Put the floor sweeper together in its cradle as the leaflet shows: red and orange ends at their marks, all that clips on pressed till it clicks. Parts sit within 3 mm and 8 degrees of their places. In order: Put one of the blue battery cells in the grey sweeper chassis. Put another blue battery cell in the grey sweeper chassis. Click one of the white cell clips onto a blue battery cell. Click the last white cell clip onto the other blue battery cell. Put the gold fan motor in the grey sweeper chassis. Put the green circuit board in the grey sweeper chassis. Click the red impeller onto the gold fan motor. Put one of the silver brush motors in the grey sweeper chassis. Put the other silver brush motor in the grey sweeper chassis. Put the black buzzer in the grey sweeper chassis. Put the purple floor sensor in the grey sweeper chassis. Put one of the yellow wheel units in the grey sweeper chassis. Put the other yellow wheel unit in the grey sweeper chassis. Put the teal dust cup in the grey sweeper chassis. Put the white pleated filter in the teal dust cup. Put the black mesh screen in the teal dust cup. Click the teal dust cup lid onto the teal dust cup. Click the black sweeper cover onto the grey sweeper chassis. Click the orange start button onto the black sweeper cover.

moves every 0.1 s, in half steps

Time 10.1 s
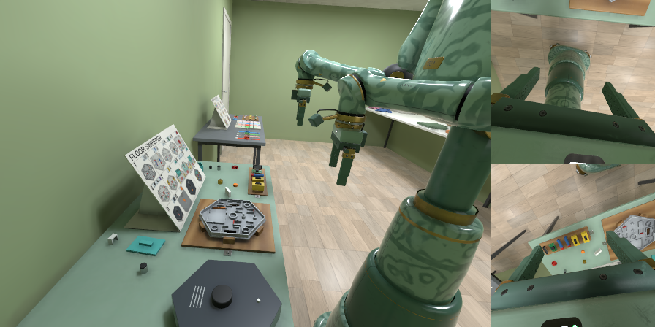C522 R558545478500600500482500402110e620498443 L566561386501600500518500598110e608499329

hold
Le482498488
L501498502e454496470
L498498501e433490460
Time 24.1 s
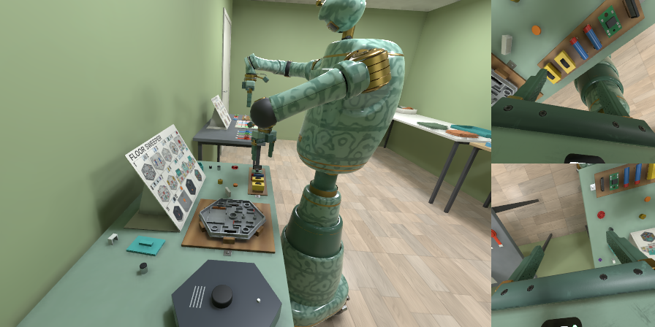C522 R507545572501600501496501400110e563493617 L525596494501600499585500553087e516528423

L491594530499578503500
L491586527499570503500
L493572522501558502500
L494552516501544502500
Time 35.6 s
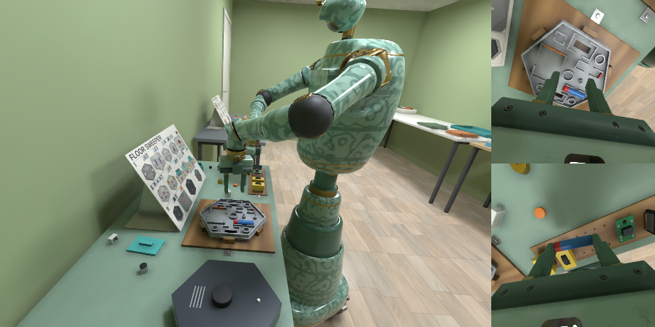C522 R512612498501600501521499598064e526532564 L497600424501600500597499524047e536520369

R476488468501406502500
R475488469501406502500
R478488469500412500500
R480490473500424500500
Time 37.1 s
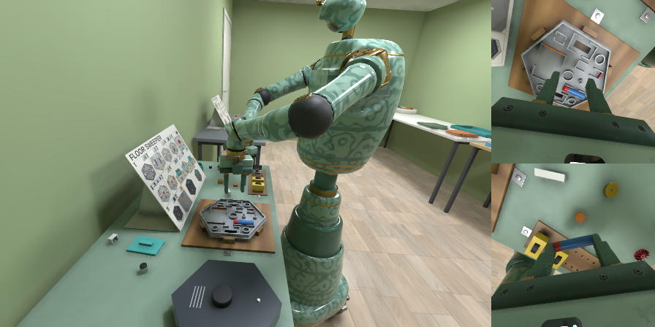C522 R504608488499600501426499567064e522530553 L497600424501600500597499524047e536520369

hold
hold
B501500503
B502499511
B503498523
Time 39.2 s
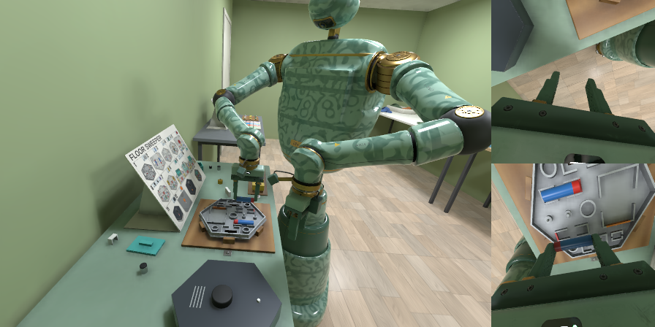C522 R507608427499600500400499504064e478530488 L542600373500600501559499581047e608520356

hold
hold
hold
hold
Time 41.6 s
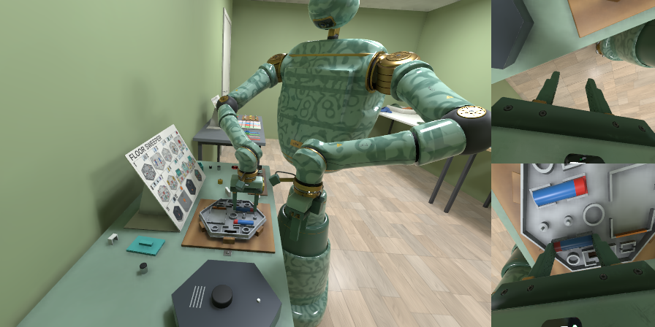C522 R507619426501600501400501503064e482536487 L543600372501600501558499581047e608520356

R500500500500500500510
R500500500500500500505
R503500501
hold
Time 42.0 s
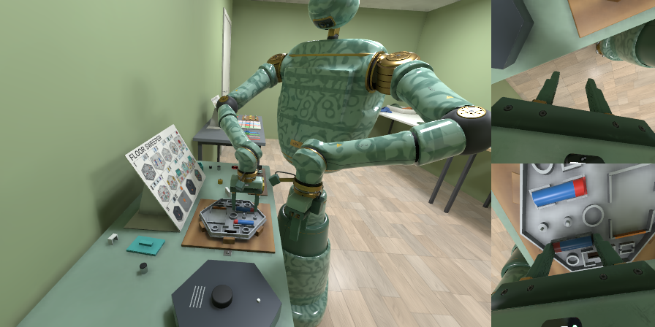C522 R507619426501600501400501503069e482536487 L543600372501600501558499581047e608520356

R501488502
R499468506500502500500
R493454522498518501500
R483452551497544499500
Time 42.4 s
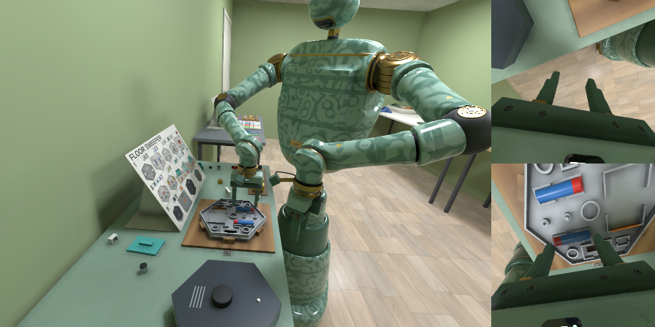C522 R507615427501600501400501505069e479533489 L543600372501600501558499581047e608520356

R471460581497566499500
R466474601497582499500
R464486609498590501500
R463494612498594501500
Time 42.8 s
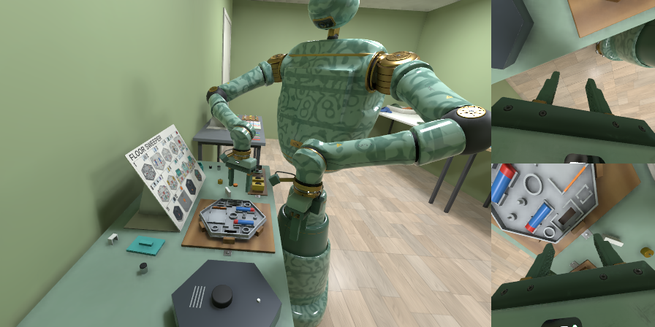C522 R501607445500600498416501554069e468528509 L543600372501600501558499581047e608520356

R462498613498594501500
R462502613499594503500
R463502615499594503500
R463500615499594503500
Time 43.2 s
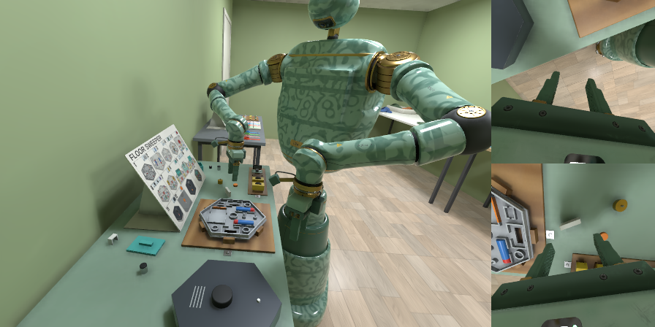C522 R491607472496600498480501598069e466525534 L543600372501600501558499581047e608520356

R462500613501592504500
R462502613502592503500
R464502614502592503500
R464500614502592503500
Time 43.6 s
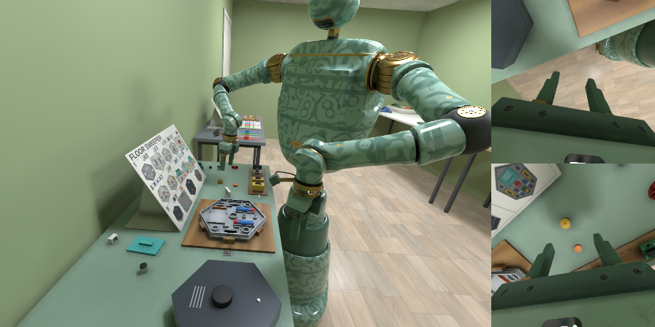C522 R483607496493600503548501588069e470519557 L543600372501600501558499581047e608520356

R462500613504592502500
R460500614503592501500
R446500604503584501500
R424498592504572502500
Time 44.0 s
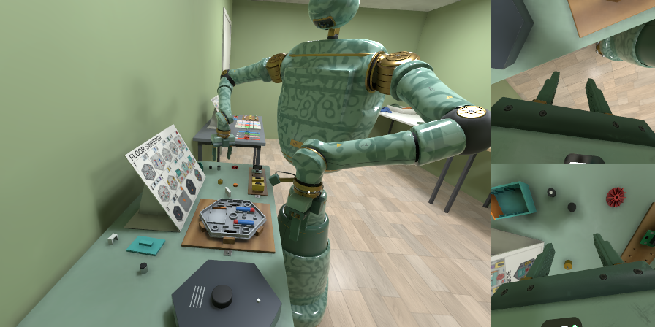C522 R473607520496599509592501538069e477509573 L543600372500600501558499581047e608520356

R403498568503550501500
R387498536502526499500
R377498516
R374498508501502502500
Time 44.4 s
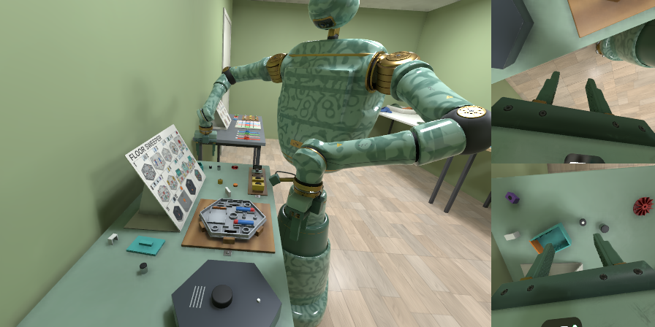C522 R450607530499599511599500514069e477507574 L543600372501600501558499581047e608520356

R376502504
R376508504e468526444
R388518504e466530434
R406530502
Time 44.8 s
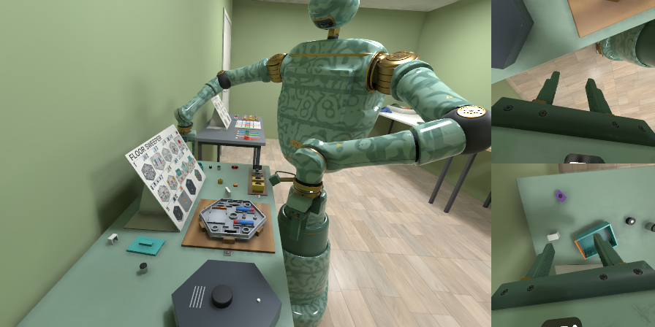C522 R424609531499599511599500513069e471513562 L543600372501600501558499581047e608520356

R436536501
R467536500
R486528500
R497514499
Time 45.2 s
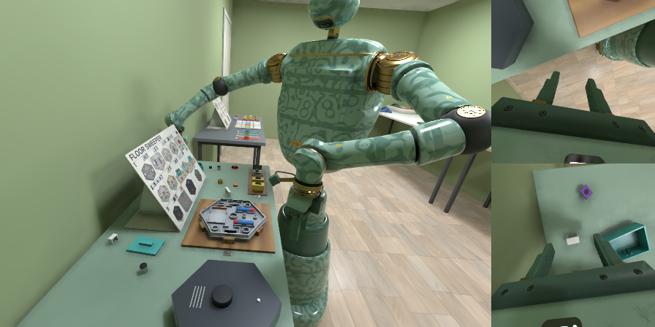C522 R414616531498599511599500514069e468520552 L543600372501600501558499581047e608520356

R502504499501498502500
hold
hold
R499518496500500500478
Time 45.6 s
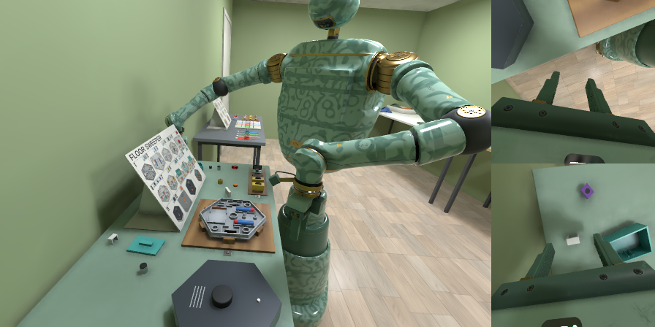C522 R414617531498599511599501514069e468520552 L543600372501600501558499581047e608520356

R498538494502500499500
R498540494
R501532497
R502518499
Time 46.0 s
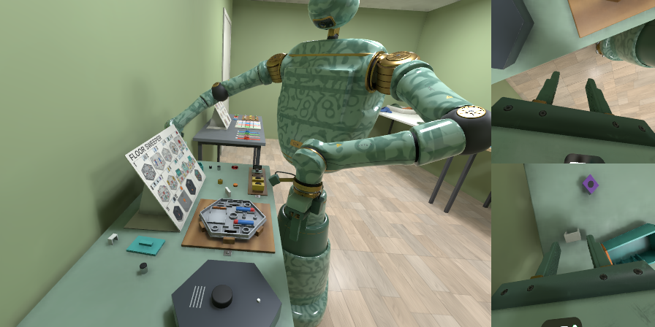C522 R414625530499599512599500514047e468526545 L543600372501600501558499581047e608520356

hold
hold
hold
R500482500 L506496494500484500500
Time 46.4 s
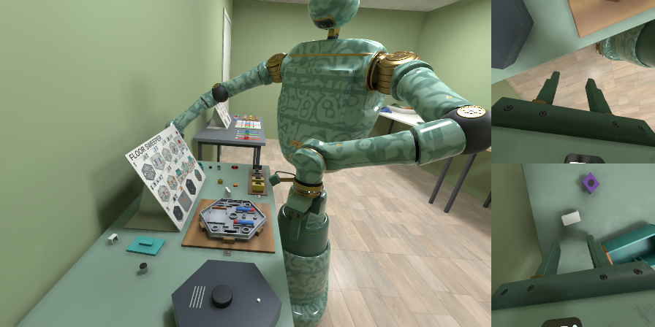C522 R414625530498599512599500514047e469527545 L543600372501600501557499582047e608520356

R503464501 L513492487500466500500
R515448497 L521488477500446500500
R536442493496500498500 L526484471501430502500
R562446488493500497500 L530482466501418502500
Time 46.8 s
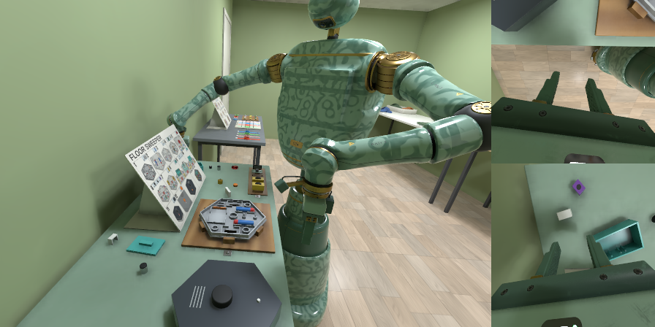C522 R419614529498599511599500514047e469519554 L548598367500600501516499599047e613517355

R581454485491500497500 L533480462500412500500
R592458483491500497500 L533480462500408500500
R592460483491500497500 L533480462501406502500
R583466484491500497500 L533480459501406502500
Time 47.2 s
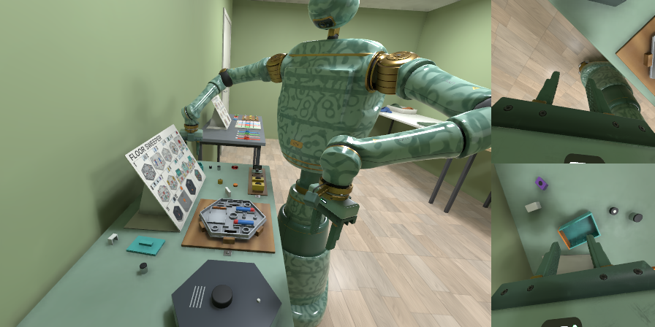C522 R436606526499600505599500515047e474509569 L554594360499600501456499590047e621513355

R569472486492500495500 L534482461500408500500
R551480491495500496500 L530484466500418500500
R533486493496500498500 L524484470500432500500
R517492496 L517488479500450500500
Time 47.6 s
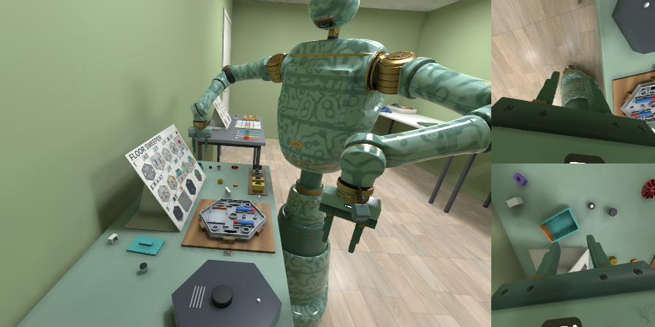C522 R448601524500600501599500514047e477505575 L560590351499600500410499544047e628510355

L512492485500466500500
L506496494500484500500
R500500500499500498500 L502498499500496500500
hold
